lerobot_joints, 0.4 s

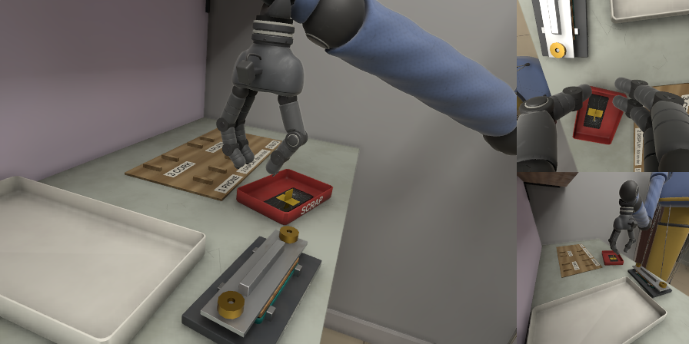R joints 25 -2 -2 89 -3 -114 42, 832 -189 132, 0 0 -100, 80 -60 0, 33, tips 0 -29 177, 15 27 178, -15 27 178. Torso joints 931. Base. Camera 919 308 318, -16 -91 -39, -99 13 11
{"j1.pos": 24.7, "j2.pos": -2.1, "j3.pos": -2.0, "j4.pos": 89.3, "j5.pos": -3.0, "j6.pos": -113.9, "j7.pos": 42.5, "grip.pos": 22, "thumb_x.pos": 0.0, "thumb_y.pos": -28.5, "thumb_z.pos": 176.6, "index_x.pos": 15.2, "index_y.pos": 26.7, "index_z.pos": 177.8, "middle_x.pos": -15.2, "middle_y.pos": 27.0, "middle_z.pos": 178.3, "t1.pos": 931.2, "forward.pos": 0.0, "left.pos": 0.0, "turn_left.pos": 0.0}

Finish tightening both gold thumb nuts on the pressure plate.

{"done": true}
